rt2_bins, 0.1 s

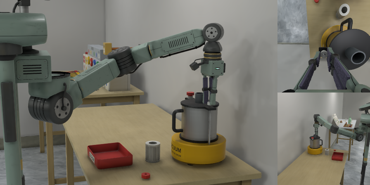R 807 10 259, 0 0 -100, -2 100 0, 19. Base. Camera 153 -1314 557, 27 95 -19, 96 -27 0

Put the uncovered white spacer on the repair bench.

0 127 128 137 128 128 128 227 128 128 128
